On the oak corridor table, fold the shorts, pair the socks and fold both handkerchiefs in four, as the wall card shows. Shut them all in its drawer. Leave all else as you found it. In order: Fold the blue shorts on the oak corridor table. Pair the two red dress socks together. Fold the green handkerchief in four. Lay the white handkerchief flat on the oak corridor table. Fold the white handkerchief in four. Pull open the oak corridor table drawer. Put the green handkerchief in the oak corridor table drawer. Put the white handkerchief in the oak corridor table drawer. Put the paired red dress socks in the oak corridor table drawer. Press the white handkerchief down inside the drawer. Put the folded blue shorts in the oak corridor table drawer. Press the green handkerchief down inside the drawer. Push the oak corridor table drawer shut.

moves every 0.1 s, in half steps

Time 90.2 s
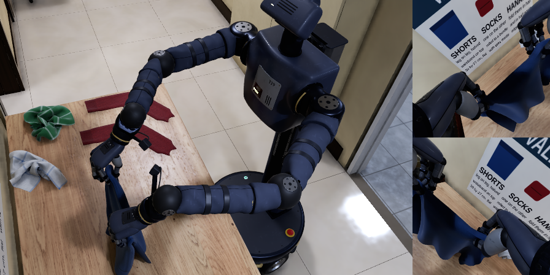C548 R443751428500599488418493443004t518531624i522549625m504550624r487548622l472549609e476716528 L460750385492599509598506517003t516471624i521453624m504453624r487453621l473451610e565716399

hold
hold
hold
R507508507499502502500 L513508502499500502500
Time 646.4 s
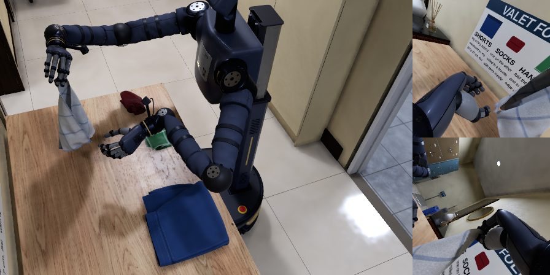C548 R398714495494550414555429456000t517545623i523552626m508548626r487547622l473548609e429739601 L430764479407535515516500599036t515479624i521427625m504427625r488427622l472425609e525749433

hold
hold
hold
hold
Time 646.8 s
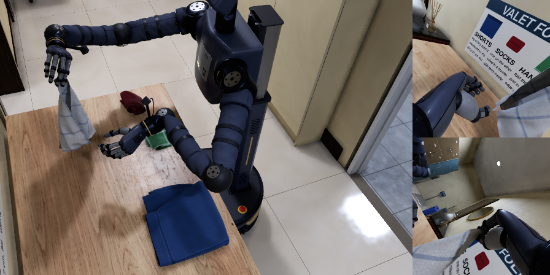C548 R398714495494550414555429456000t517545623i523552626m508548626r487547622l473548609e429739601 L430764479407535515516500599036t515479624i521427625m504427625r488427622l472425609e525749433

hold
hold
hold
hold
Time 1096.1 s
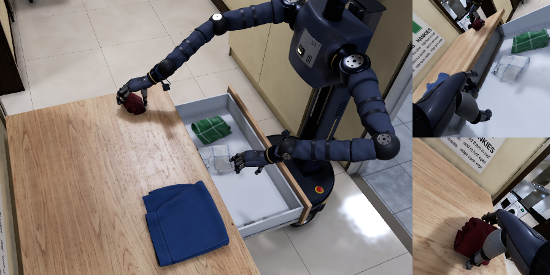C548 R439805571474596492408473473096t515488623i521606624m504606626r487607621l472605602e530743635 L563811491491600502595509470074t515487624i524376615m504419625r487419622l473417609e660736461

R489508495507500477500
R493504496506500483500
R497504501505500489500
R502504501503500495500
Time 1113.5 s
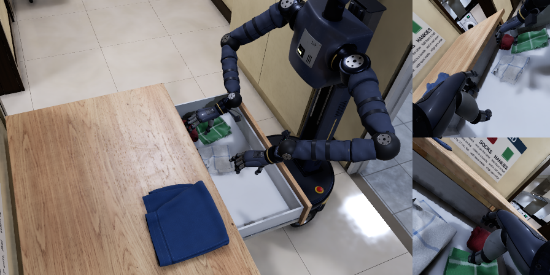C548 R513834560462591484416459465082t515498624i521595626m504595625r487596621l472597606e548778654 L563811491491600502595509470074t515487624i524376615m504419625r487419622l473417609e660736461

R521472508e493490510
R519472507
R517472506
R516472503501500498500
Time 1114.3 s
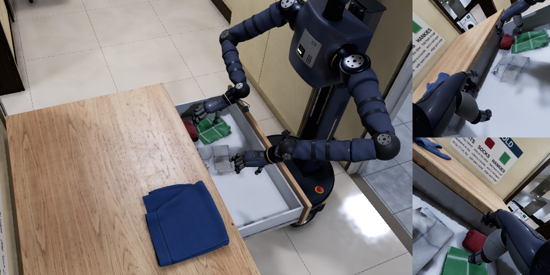C548 R520822562464592485415461465082t515498624i521595626m504595625r487596622l472597606e546775658 L563811491491600502595509470074t515487624i524376615m504419625r487419622l473417609e660736461

R513470502e489488499
R511472501501500498500
R508474502501500498500
R506480501
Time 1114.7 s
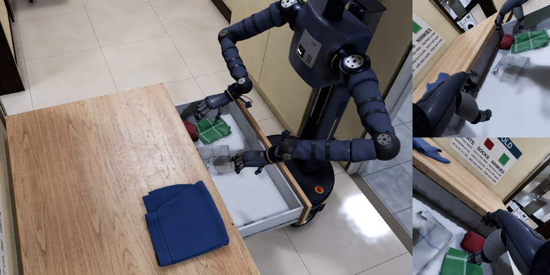C548 R522816562465592485415462464082t515498624i521595626m504595625r487596622l472597606e544773658 L563811491491600502595509470074t515487624i524376615m504419625r487419622l473417609e660736461

R504486500501500498500
hold
hold
R500498500
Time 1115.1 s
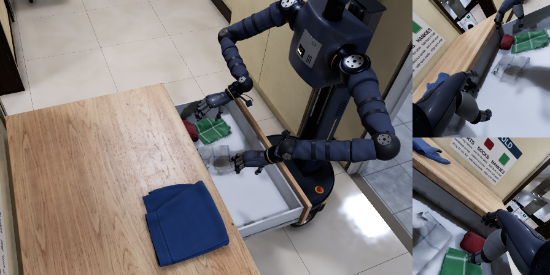C548 R523815562466593486414463464082t515498624i521595626m504595625r487596622l472597606e544773658 L563811491491600502595509470074t515487624i524376615m504419625r487419622l473417609e660736461

hold
R501500498t500505500i500497500m500496500r500496500l500499500
R504504487499498497500t500512500i500489500m500488500r500488500l501493503
R510508471501498494500t500512500m500488500r500488500l501491503
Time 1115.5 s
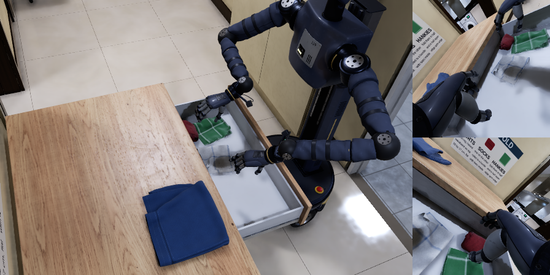C548 R523815560467593485414464464067t515506624i521588626m504588625r487588622l472593608e544773657 L563811491491600502595509470074t515487624i524376615m504419625r487419622l473417609e660736461

R514512458503496490500t500512500i500490500m500488500r500488500l500489502
R516516448502494487500t500509500i500491500m500495500r500495500l500489501e500504453
R518518444502494487500t500503500i500496500m500495500r500495500l500496500e500502449
R518518444502494487500t500502500i500496500m500497500r500497500l500496500e505504449
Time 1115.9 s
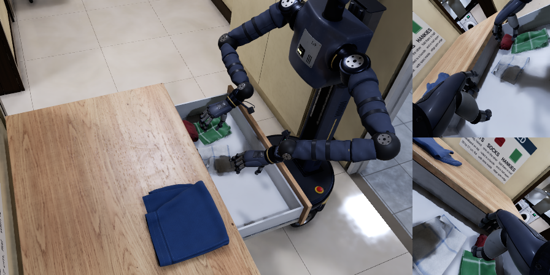C548 R527819549476596486413472460049t515515624i521579626m504579625r487579622l473582609e544774647 L563811490491600502595509470074t515487624i524376615m504419625r487419622l473417609e660736461

R520520445502496487500t500501500m500499500e508506448
R520520445502496487500t500509499i500494499m500498500
R521522443503496488500t500502500i500498500m500499500
R521524443503496488500t500499500i500501500
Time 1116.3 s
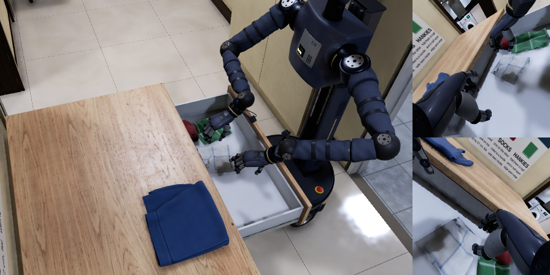C548 R532824537485598487412481457041t515520624i521575625m504577625r487578622l472579609e546775636 L563811491491600502595509470074t515487624i524376615m504419625r487419622l473417609e660736461

R522526446503496488500
R518528449503496488500
R517530455503494488500e515500456
R515534460503496490500e515500460
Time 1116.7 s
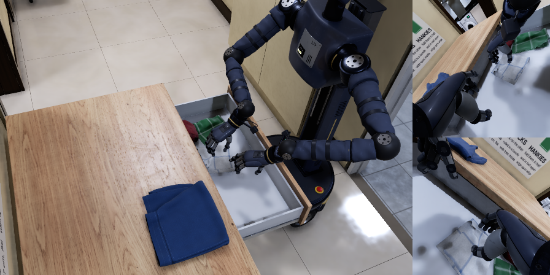C548 R536830527494599490412490453045t515517624i521577626m504577625r487578622l472579609e550777625 L563811490491600502595509470074t515487624i524376615m504419625r487419622l473417609e660736461

R512542466e521506466
R511552472e526514470
R509550482e524514478
R504546491
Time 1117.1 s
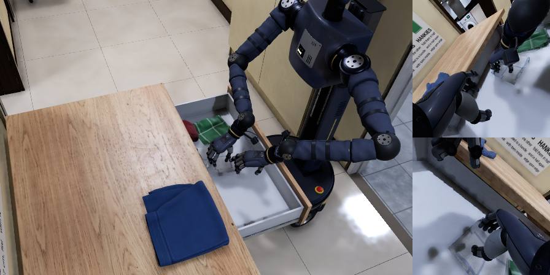C548 R538841521496599490412492453045t515517624i521577626m504577625r487578622l472579609e555779618 L563811490491600502595509470074t515487624i524376615m504419625r487419622l473417609e660736461

R502536496
R500526500
R502512501
hold
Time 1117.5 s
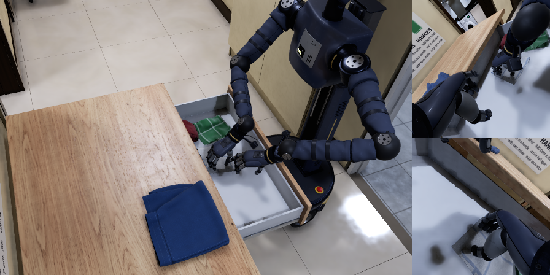C548 R538845521496599490412491453045t515517624i521577626m504577625r487578622l472579609e557780617 L563811490491600502595509470074t515487624i524376615m504419625r487419622l473417609e660736461

hold
hold
R498500499t500491500i500508500m500508500r500508500l500509500
R496502498t500480500i500517500m500517500r500516500l500516498
R496502498t500468497i500523500m500524500r500518500l500520494
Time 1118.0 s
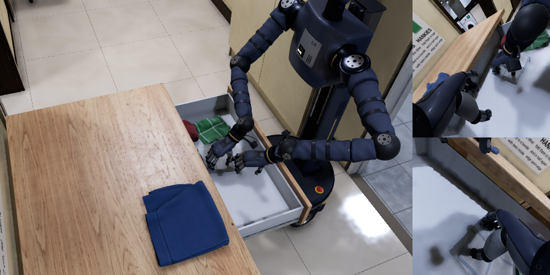C548 R538845521496599490412491453069t515505625i521589626m504589626r487589622l472592608e557780617 L563811491491600502595509470074t515487624i524376615m504419625r487419622l473417609e660736461

R496502498t500468494i500521498m500521500r500519500l500514494
R495504497t500475492m500513500r500512500l500510495
R493502496501500498500m500507500r500508500
R493500496t500501500r500504500
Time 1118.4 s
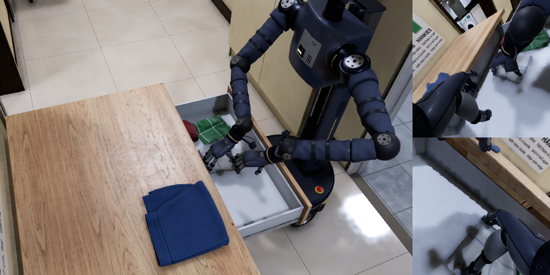C548 R537846520497599491412492453096t515476617i521604625m504606626r487605622l472604602e558780616 L563811491491600502595509470074t515487624i524376615m504419625r487419622l473417609e660736461

R495500497t500509504
R495500497501500498500t500511505
R495500497
R493500496501500498500t500505502m500500499
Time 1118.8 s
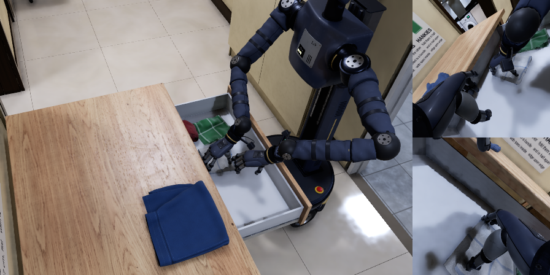C548 R536846520498600491412494453096t515486622i521604625m504607626r487607622l472605602e557779615 L563811491491600502595509470074t515487624i524376615m504419625r487419622l473417609e660736461

R493500496
R493500496501500498500
R495500497t500502501
R495500497
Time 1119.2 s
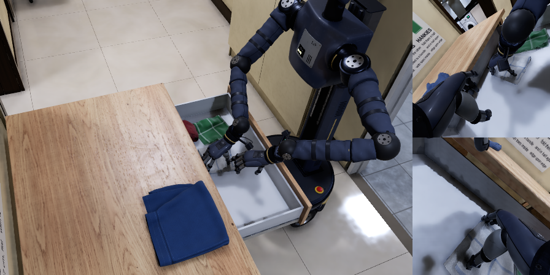C548 R534846519499600492412495453096t515487623i521604625m504607625r487607622l472605602e557779614 L563811491491600502595509470074t515487624i524376615m504419625r487419622l473417609e660736461

R493500496
R493500496501498498500t500502500
R495500497
R495500497
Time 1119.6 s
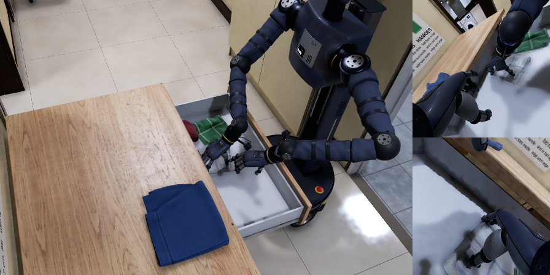C548 R533846518500600492412496452096t515489623i521604625m504607625r487607622l472605602e557778613 L563811490491600502595509470074t515487624i524376615m504419625r487419622l473417609e660736461

R495500497t500499500
R493500496
R495500497t500499500
R496500498501500498500
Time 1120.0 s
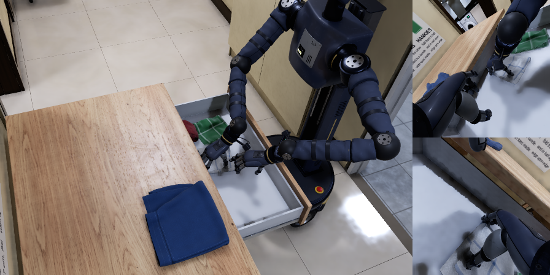C548 R532846518500600492412496452096t515488623i521604625m504607625r487607622l472605602e557778612 L563811490491600502595509470074t515487624i524376615m504419625r487419622l473417609e660736461

hold
hold
hold
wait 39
R502480501 L500490500t500508500i498515507m500492500r500492500l500496500
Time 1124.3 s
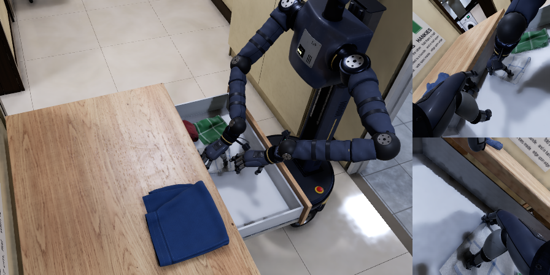C548 R532846518501600493412497452096t515488623i521604625m504607625r487607622l472605602e557777612 L563811491491600502595509470074t515487624i524376615m504419625r487419622l473417609e660736461

R505460504 L500480500t500517500i497525510m500484500r500484500l500488498
R510442512499502502500e474486521 L500468500t500523499i498515508m500477500r500477500l500483495
R516436521e472486526 L501462503i499507504l500486495
R517434533500504504500e472490535 L497458505501500503500t500509498i500499500l499491496
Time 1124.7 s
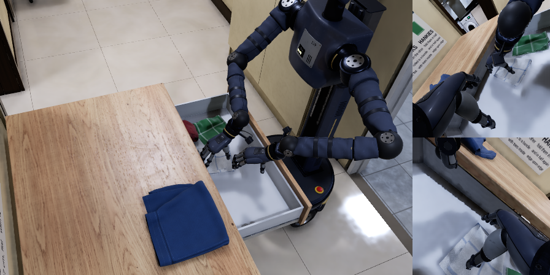C548 R534835520500600492412496453096t515488623i521604625m504607625r487607622l472605602e553775616 L563805491491600502595509470096t515509624i521395624m504397626r487396622l473400605e662734461

R514438545501506507500e474494539 L495458506502500505500i500499500r500497499l499495497
R506442552500508509500e474494543 L492460512502500505500m500499500
R499444557501508507500e476492544 L489462514502500505500
R488446556502510505500e478488540 L485464517502500505500
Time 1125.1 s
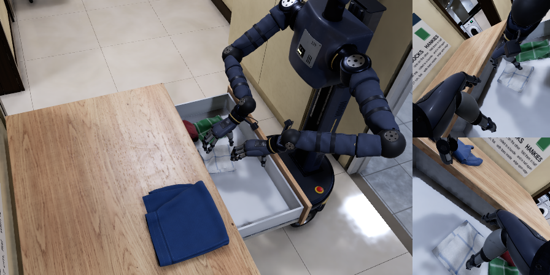C548 R535822530493599492410491458096t515488623i521604625m504607625r487607622l472605602e548774625 L561797493487599504595513470096t515512623i521396625m504394626r487393621l472398604e663732461

R481446553504512502500e479484534 L481466520502500505500
R479448552504514497500e478482532 L473466524
R477448551504514497500 L465466530503500504500
R475448552504514497500 L460466536502500505500
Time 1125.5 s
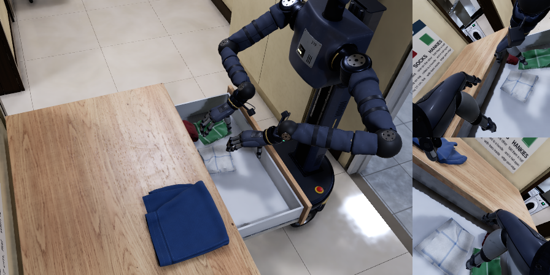C548 R531811542493600494406491466096t515488623i521604625m504607625r487607622l472605602e543770633 L555789498484599505594516470096t515512623i521396625m504394626r487393621l472398604e659732461

R474450554505514498500 L457468537502500505500
R473452556505514498500 L456472536500500504500
R474454554504514495500 L455476534500500504500
R472456553503514495500e482476533 L456482532
